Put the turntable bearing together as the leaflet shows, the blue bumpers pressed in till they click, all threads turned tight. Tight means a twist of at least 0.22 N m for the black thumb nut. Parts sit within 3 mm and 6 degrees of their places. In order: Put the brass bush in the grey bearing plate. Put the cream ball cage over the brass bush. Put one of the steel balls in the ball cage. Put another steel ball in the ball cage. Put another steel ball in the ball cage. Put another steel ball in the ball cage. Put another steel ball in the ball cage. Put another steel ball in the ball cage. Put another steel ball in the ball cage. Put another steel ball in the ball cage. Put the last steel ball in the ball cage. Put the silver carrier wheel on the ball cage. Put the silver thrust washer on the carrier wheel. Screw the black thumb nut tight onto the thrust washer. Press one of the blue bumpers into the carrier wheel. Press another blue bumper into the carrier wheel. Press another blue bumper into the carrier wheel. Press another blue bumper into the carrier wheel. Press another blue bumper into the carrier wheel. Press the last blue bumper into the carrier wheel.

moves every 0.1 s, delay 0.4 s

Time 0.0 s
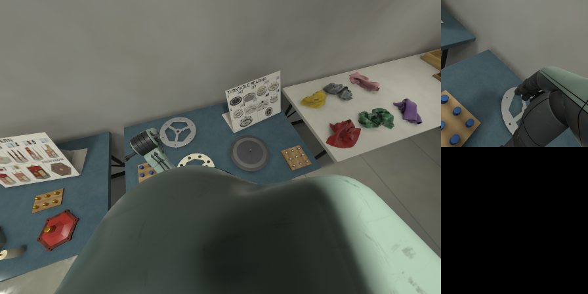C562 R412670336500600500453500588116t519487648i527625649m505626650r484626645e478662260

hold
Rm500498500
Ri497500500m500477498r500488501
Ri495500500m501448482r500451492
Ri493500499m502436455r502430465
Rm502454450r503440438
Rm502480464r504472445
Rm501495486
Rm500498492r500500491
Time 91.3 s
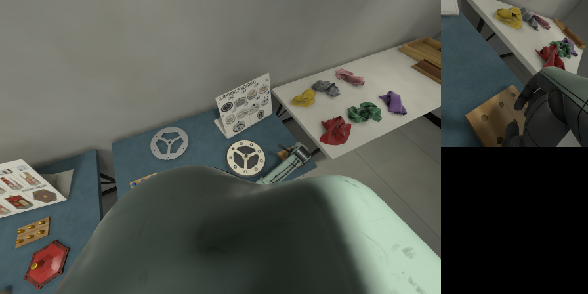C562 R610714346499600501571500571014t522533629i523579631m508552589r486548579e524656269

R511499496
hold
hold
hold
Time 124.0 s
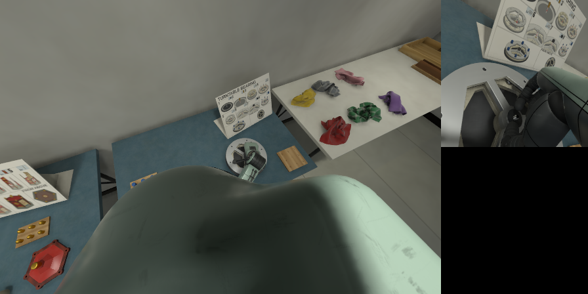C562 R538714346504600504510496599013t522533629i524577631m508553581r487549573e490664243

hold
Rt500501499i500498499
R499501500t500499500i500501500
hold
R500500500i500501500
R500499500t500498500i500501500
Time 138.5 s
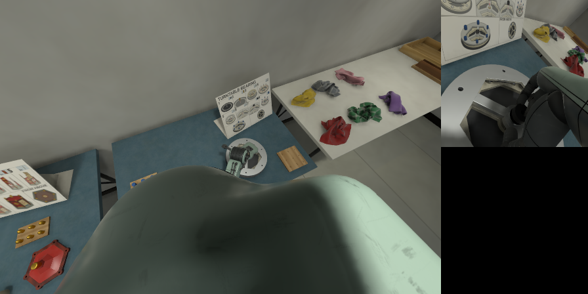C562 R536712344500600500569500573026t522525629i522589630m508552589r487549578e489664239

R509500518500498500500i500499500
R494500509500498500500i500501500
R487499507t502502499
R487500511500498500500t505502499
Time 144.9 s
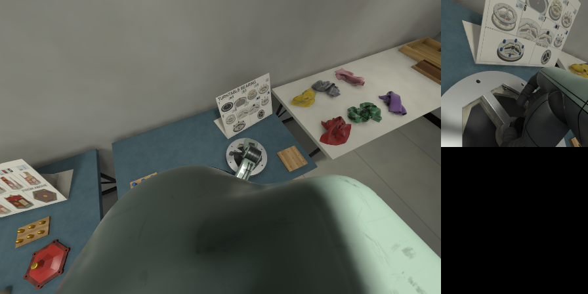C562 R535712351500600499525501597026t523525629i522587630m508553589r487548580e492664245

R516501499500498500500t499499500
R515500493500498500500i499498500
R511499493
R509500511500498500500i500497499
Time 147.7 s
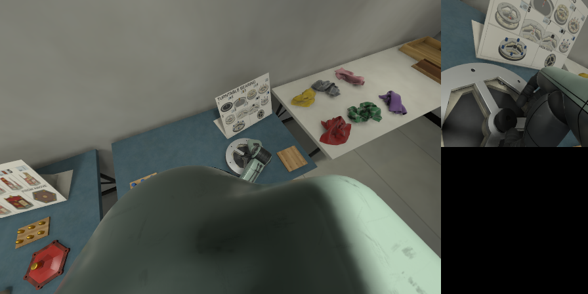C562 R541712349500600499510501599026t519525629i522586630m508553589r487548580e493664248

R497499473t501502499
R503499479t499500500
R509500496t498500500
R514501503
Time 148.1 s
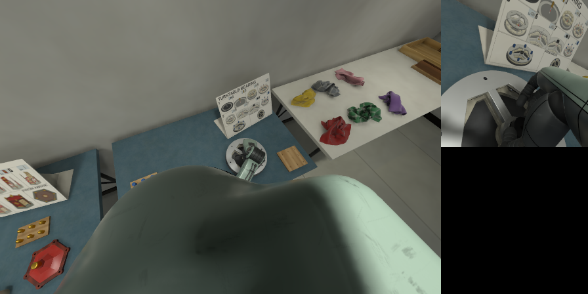C562 R535713350500600499511501599026t523525629i522587630m508553589r487548580e493664247

R517501500
R515500495
R512499494i500498499
R508499511i500497499
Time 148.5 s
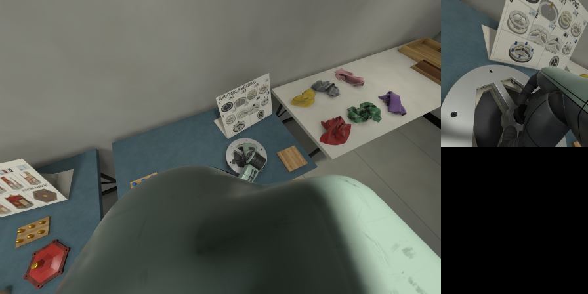C562 R536712344500600500510500599026t523526629i523589631m508553589r487548580e490664243

R506500528
R504501523i500499500
Ri500501500
R499499501
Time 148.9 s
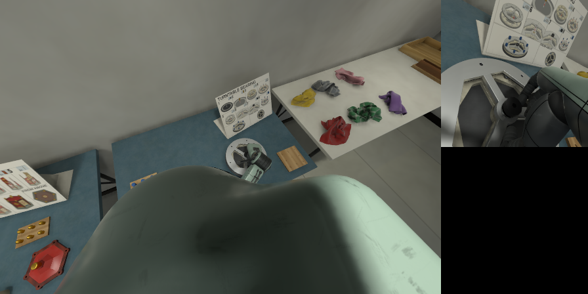C562 R541712343500600500510500599026t522526629i522589631m508553589r487548580e491664245

hold
R497500500t502500500
R493501498
R488501495t504500500
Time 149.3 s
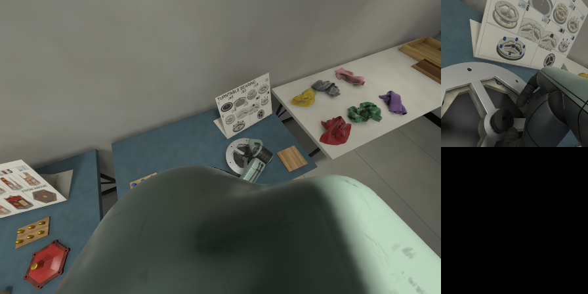C562 R543713350500600499510501599025t521525629i522586630m508553589r487548580e495664250

R483500496
R481500501t506500500
R483500507t505501499
R487500508t503502498
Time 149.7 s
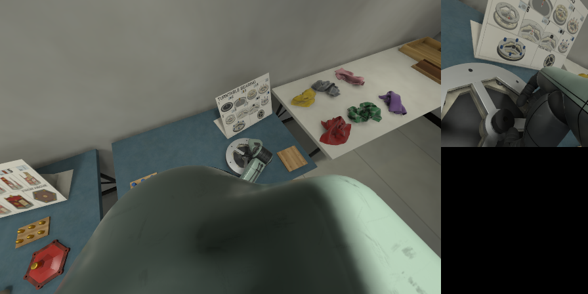C562 R543712350500600499510501599026t519526629i522587630m508553589r487548580e495664250

R492500490
R497500472t500502499
R503500479t498500500
R509499496t497500501
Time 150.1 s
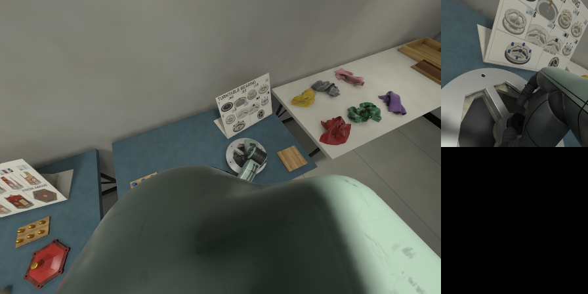C562 R536713350500600500510501599027t524524630i522587630m508553589r487548580e493664248

R514500503i500498500
R516501501
R515500495
R512499494i500497500
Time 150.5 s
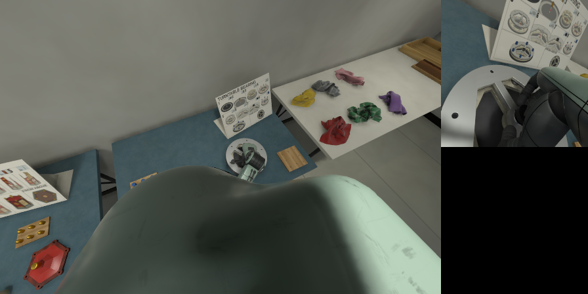C562 R535713343500600500511500599026t525526628i522589630m508553589r487548580e489664242

R509500511
R505501527i500496499
R498500520i499500500
R490500503i500501500
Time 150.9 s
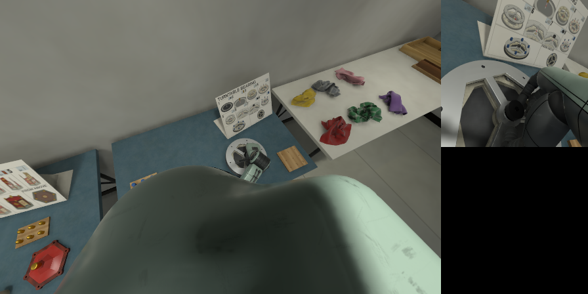C562 R540713343500600499510501599026t522526629i522589631m508553589r487548580e490664244

R484499498
R482500501t504501499i500501500
R483500507
R487500508t504502498
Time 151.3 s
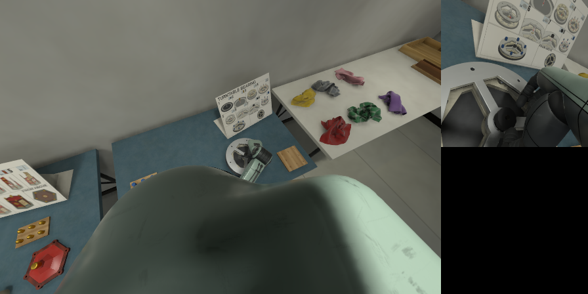C562 R542713349500600499511501599026t520525629i522585630m508553589r487548580e494664249

R492500491
R497499473
R504499479t499500500
R509500496t498500501
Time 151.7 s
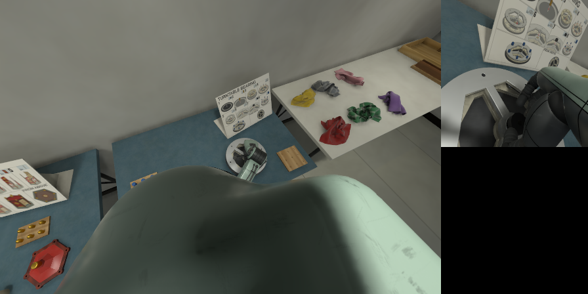C562 R536713350500600499510501599027t522524629i522587630m508553589r487548580e493664248

R514501503
R516501500i500498499
R515500495
R512499494i500497500
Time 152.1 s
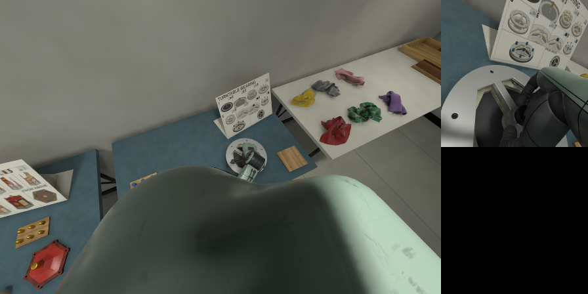C562 R535712343500600500511500599026t524526628i522588631m508553589r487548580e489664242

R508500511
R505500527i500496499
R498500520i500500499
R490500503i500501500
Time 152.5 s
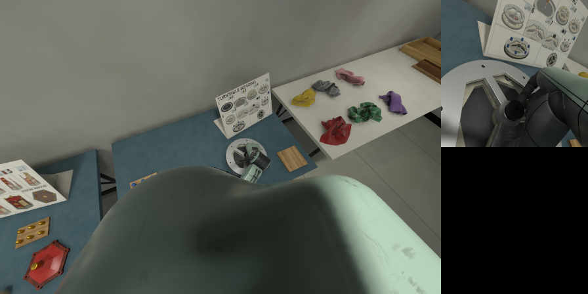C562 R540713343500600499510501599026t522526629i522589631m508553589r487548580e491664244

R484500498
R482500501t504501499
R483500507t505501499
R487501508
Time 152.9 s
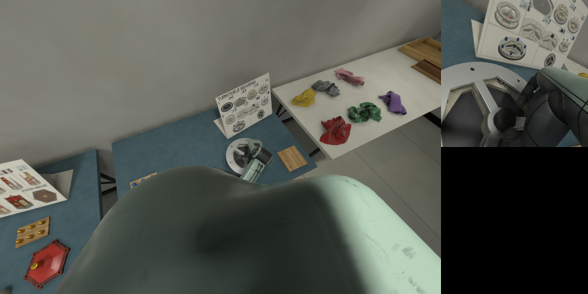C562 R542713349500600499511501599026t520525629i522585630m508553589r487548580e494664249

R492500491t502502499
R497499473
R503499479t499500500
R509500496t498500500
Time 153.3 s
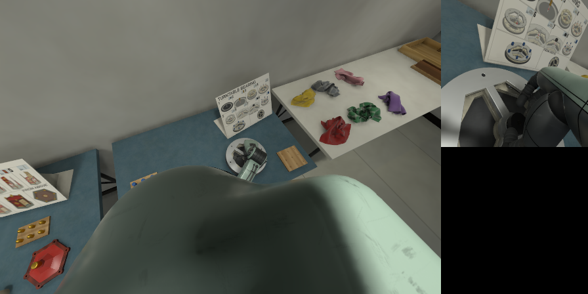C562 R536713350500600499510501599026t522524629i522587630m508553589r487548580e493664248

R514501503
R517501500
R515500495
R512499494i499498499
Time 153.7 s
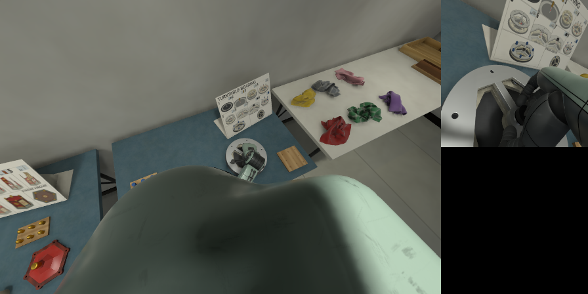C562 R534713343500600500511500599025t524526628i523588631m508553589r487548580e489664242

R509500510
R505501527i500497499
R498500520i500499500
R490500503
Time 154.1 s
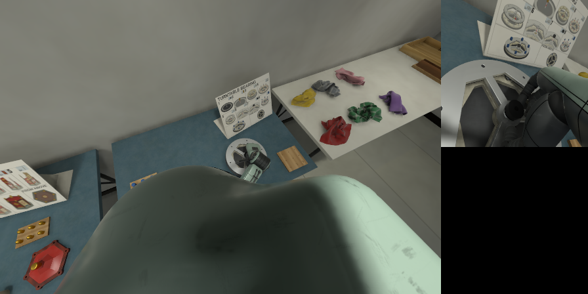C562 R540713343500600499510501599026t522526628i522589631m508553589r487548580e490664244

R484499498i500501501
R481499501t504500500i500501500
R483500507
R488501509t504502499
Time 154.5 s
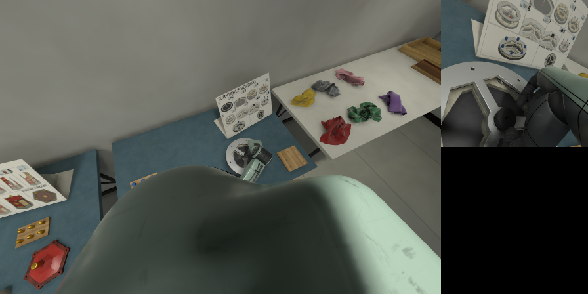C562 R542713349500600499510501599026t520525629i522586630m508553589r487548580e494664249

R501500498
R512499486
R511499487t499502499
hold
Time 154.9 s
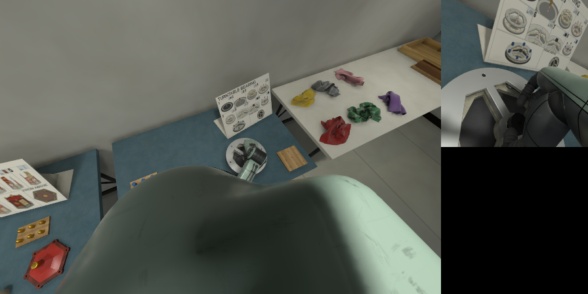C562 R536713350500600500510501599027t522524629i522587630m508553589r487548580e493664248

Rt498500500
hold
Rt499501500i500499500
Rt499504500i500495500
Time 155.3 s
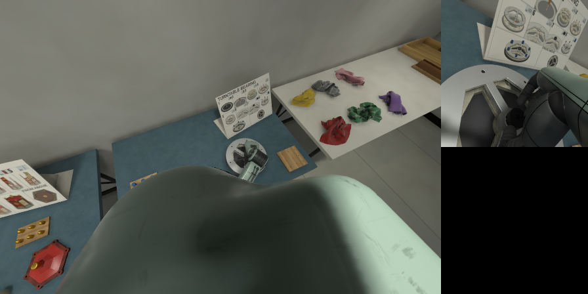C562 R538713347500600500511500599025t524526628i522587630m508553589r487548580e492664246

hold
R501500500t500504500i501495500
R501500500500501500500i500495500
R500500500500507500500t500500501i500496500
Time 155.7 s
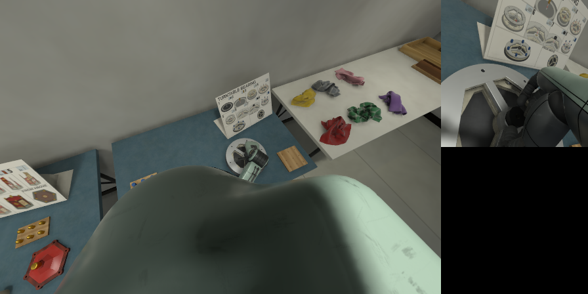C562 R538713346500600499511501599025t522527628i522587630m508553589r487548580e492664245

R500500500500513500500t500497500i500496500
R499500499500516500500t500502499i500497499
R499500499500516499500t502511496i502491496m500500497r500500497
R500500499500516499500t502517494i503485493m500500496r500500496
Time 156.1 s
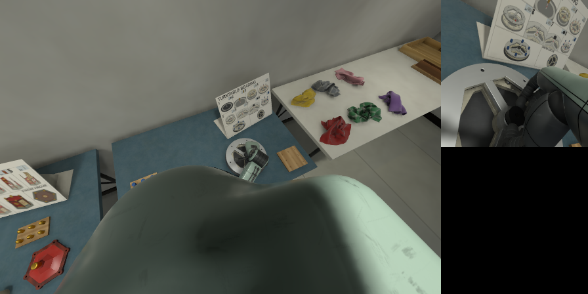C562 R539713346500600499511501599017t522531628i523581630m508553589r487548580e492664245

R500500499501516500500t502514495
R500500500500516500500t500509497i501490496m500500496r500500496
R500499500500516500500t501507498i501492497m500500496
R500499500500517500500m500500496r500500497
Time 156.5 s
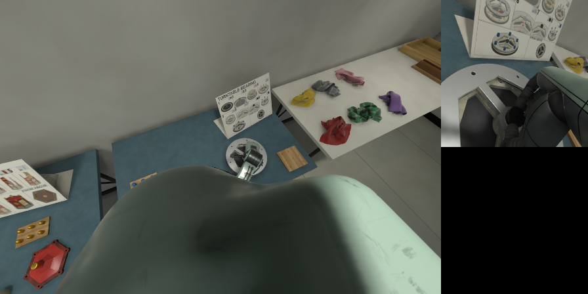C562 R538713346500600499533501594016t522531628i523578630m508553589r487548579e490664242

R500500500500517499500m500500496r500501497
R500500500500516499500m500500496r500501497
R500500500500516500500t500509496i501489495r500501497
R500500500500516500500t500508496m500500497r500501497
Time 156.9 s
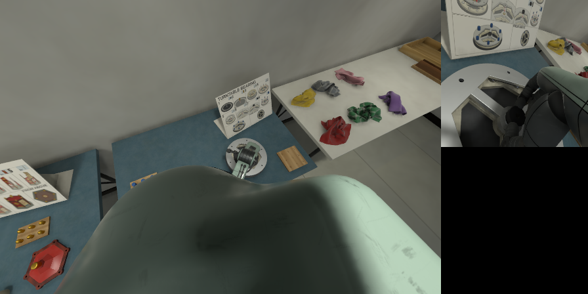C562 R538713346499600500556500583015t522532629i523578630m508553583r487548574e489664241

R500500500499516500500t500508497i501490496m500501497
R500500500499516500500t501510496i502488494r500501498
R500500500500517500500t501506497i502491496m500501499r500502499
R500500499500517500500
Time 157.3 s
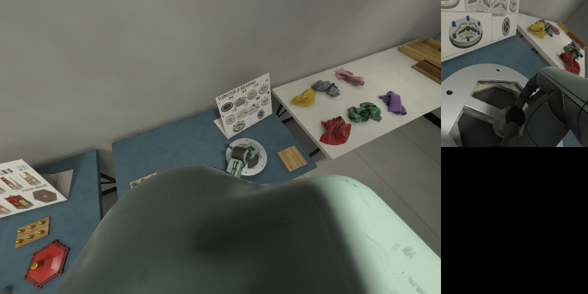C562 R538713346500600500575500566015t523532629i523579630m508553578r487549570e490664241

R500500499499516500500t501509496i502489495
R500500500499516500500t501511496i502487494
R500500500500515500500t502513495i502485493
R500500499500509500500t503515494i503483492
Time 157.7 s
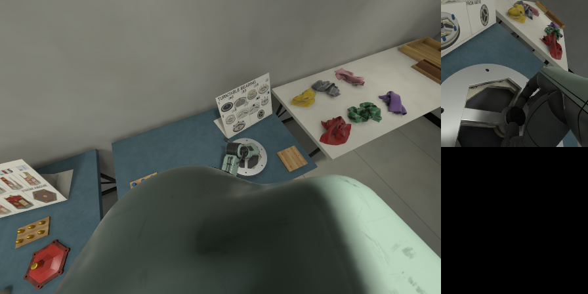C562 R538713346500600500589500545015t522532629i523579630m508554575r487551568e491664245

Rt503517493i503481491
R500500499499501501500t504518492i503480490
hold
hold
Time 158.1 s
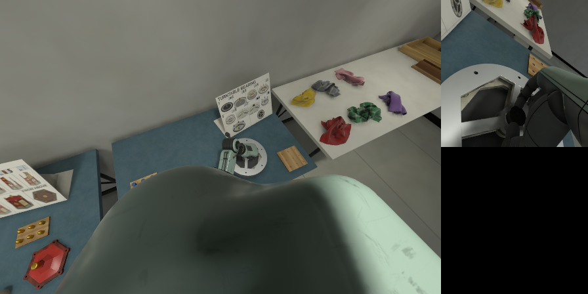C562 R538713346500600500598500522015t521533628i524579630m508554575r487552568e492664250

R500500499500506500500
R500500499500513500500
R500500499500515500500
R500500499500514500500
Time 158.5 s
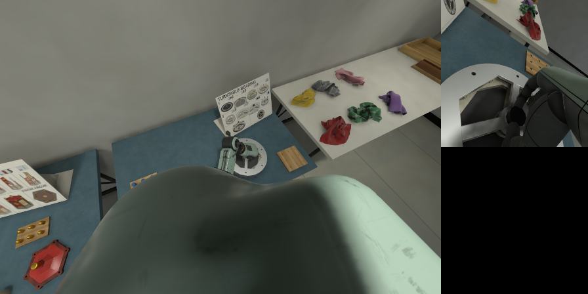C562 R538713346500600499598500519014t521533628i524578630m508554575r487552568e492664252

R499500499500514500500
R499500499500515500500
R499500498500515501500
R499499497500514501500
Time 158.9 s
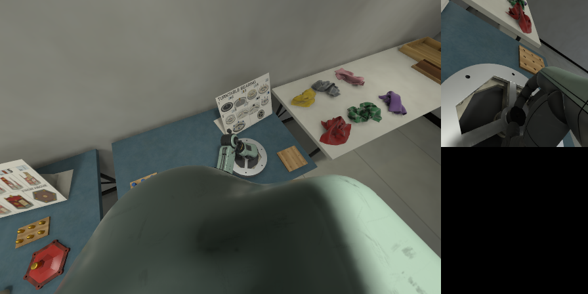C562 R538713346500600500600500504014t522533628i524578630m508554575r487552568e493664255

R498499497499509500500
Ri502482491
hold
hold
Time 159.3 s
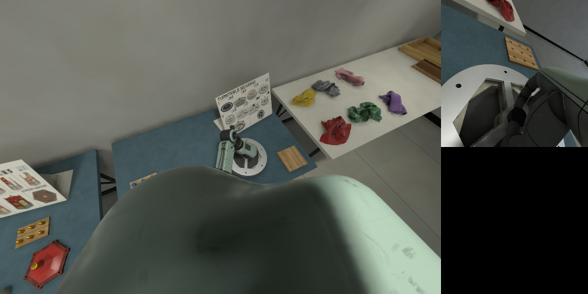C562 R538713346500600500599500483013t522534628i524577630m508554575r487552568e494663262

Rt501509497i502490496
R499499497t499500500i501500500
R499500498t500499500
R499500499i500500499
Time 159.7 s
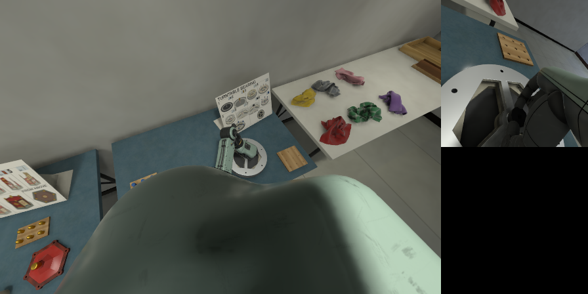C562 R538713346500600499597500476013t522534628i523577630m508554575r487552568e494662264

R500500500t500499499
R500500501t500499499i500500499
R499500505t500494501i499504500m500500501r500500501
R496500509501499500500t500491501i498508500m500499506r500498505
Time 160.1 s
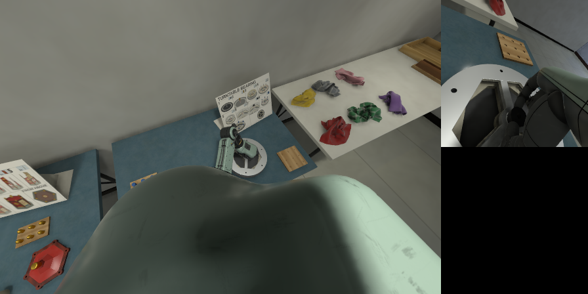C562 R538713346500600499597500475015t522533628i524580630m508554575r487552568e494662265

R491500510501495500500t500494500i498508500m500498509r500497508
R488500506500491500500t500498500i499504500m500498509r500497508
R494499497500490500500t500501500i500500501m500500507r500499506
R501499490500489500500i500497500m500501505r500500504
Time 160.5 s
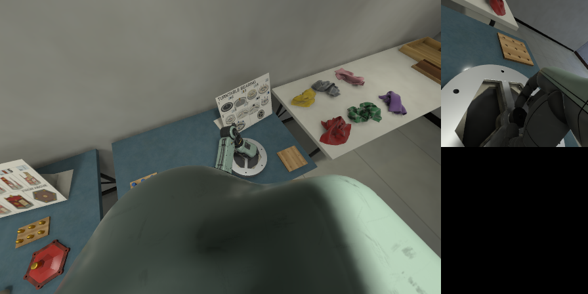C562 R538713348500600500597500475020t522529628i524582630m508554576r487552568e494662266

R502500485500489500500
R500501483500490500500i500497499r500500502
R496501483500490500500i500496499
R497501485500490500500
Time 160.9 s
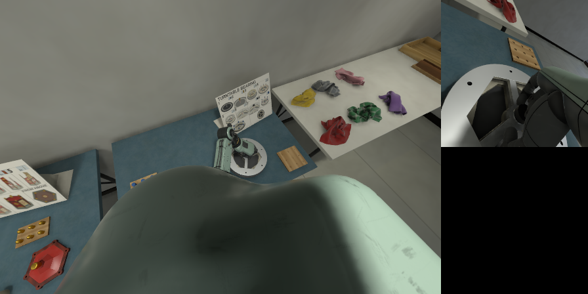C562 R535713349500600500599500488027t522525629i522589631m508552587r487549577e493662264

R514500493500490500500i500495499
R529500501500490500500i500496499
R519500508501489500500i500500501
R501500512501489500500i500502500
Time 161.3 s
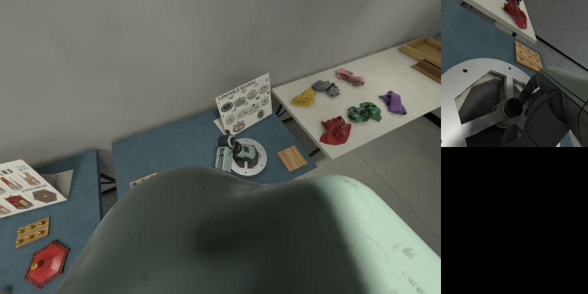C562 R534713342500600499600500505027t522525629i522589631m508553589r487549580e492664253

R494499514501490499500i500502500
R495499518501490499500t504500500
R499499520500490500500
R500500516500490500500t503501499
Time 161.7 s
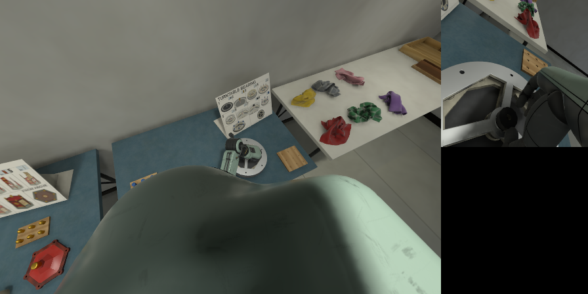C562 R541713343499600499598501521025t520525629i522585630m508553589r487549580e492664250

R487499503501490500500t503502499
R475499488500490500500t501502499
R484499485500490500500t499500500
R502500489501489501500
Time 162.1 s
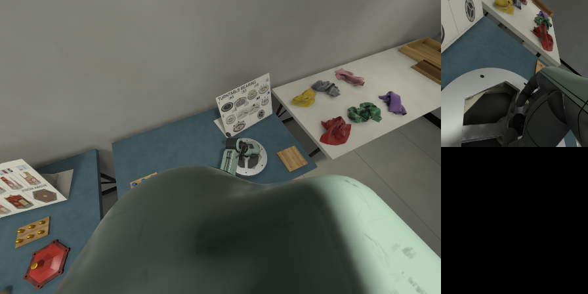C562 R540713350500600499593500537027t522524629i522587630m508553589r487549580e493664251

R511501490500489501500
R511501487500490500500
R508500484500491500500i499498500
R506500486500490500500i499497500
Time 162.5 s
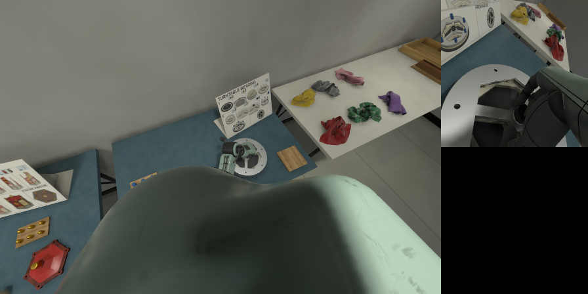C562 R534713347500600500586500551026t523526628i523589631m508553589r487549580e492664245

R515500503500490500500
R523501519500490500500i500496499
R512501518500490500500i500499499
R494500509501490500500
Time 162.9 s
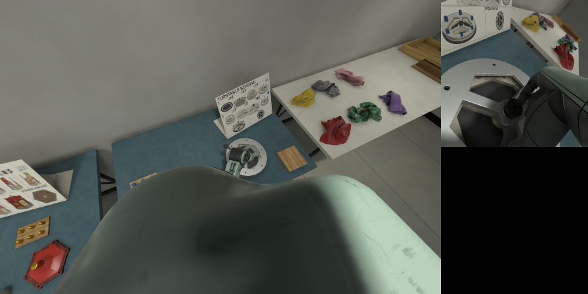C562 R537713341500600499576501564027t523525629i522589631m508553589r487549580e489664239

R487498509501490500500i500501500
R486499512500490500500t503502500
R489500514500490500500
R490500513501490500500t503502499
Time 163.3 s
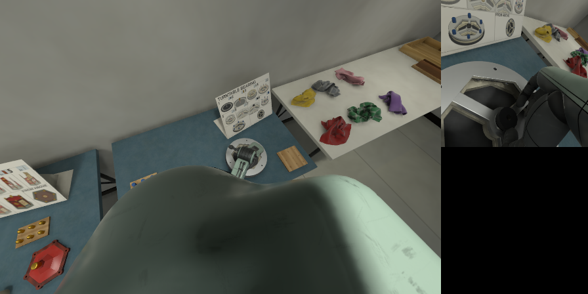C562 R542713346499600499565501576026t520524629i522586630m508553589r487549580e490664243

R488499496501490500500t503503498
R487500475500490500500
R497499478500490500500t499500500
R508499492500490500500
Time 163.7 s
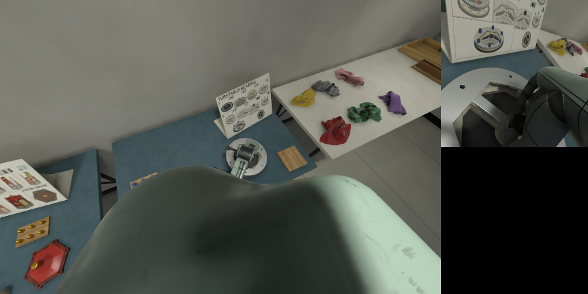C562 R537713350500600500552500586027t522524630i522587630m508553589r487549580e491664244

R515501499500490501500
R517501497500490501500
R516500492500490500500i499498500
R511499492500490500500
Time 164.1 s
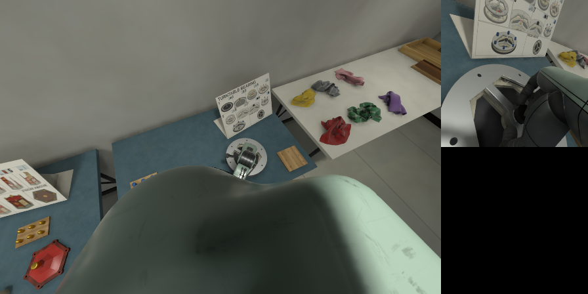C562 R535713344500600500537500593026t523526628i523588631m508553589r487549580e488664239

R499500504499490500500i500497500
R490501515499491500500
R492500513500494500500i500497499
R497500505i500500499
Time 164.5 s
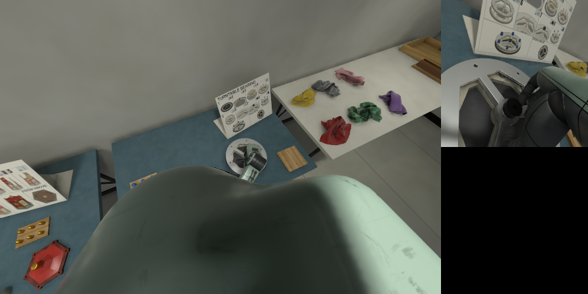C562 R541713342500600500522500598026t522526628i522589631m508553589r487549580e488664241

Ri500501500
hold
Rt500501500i500499500
Rt500505500i501495500
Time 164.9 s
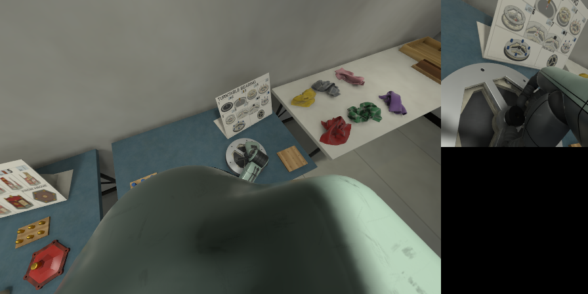C562 R539713346500600500510500599024t522526628i522586630m508553589r487549580e492664245

R501499500
Ri501495500
R500499499500501500500t499498500i500495500
R500500500500507500500i500495500
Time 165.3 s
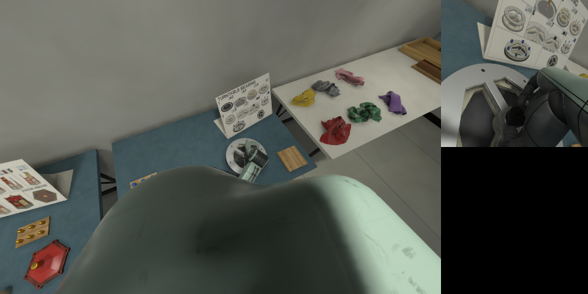C562 R538713346500600500511500599024t522526628i522586630m508553589r487549580e492664245

R500500500500513500500t500502499i500497499r500500499
R500500499500516500500t501512496i502490495m500500497r500500497
R500500498500516500500t502520493i503483491m500500496r500500496
R500499499500516500500t502519493i503482491
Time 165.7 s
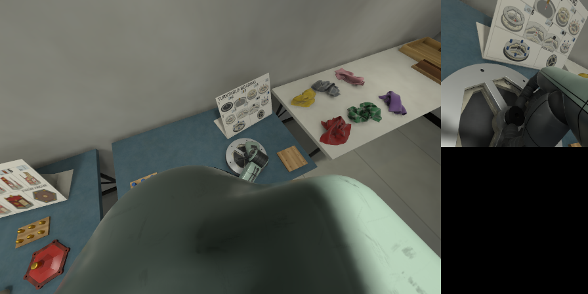C562 R539713346500600500513500599019t522529629i523580631m508553589r487549580e492664245

R500499499500517500500t503521493i504480491m500500496r500500497
R500499499501517499500t504521492m500500496r500500497
R500500499500516499500m500500496r500500497
R500500499500516500500t506520491i502480489m500500496r500500497
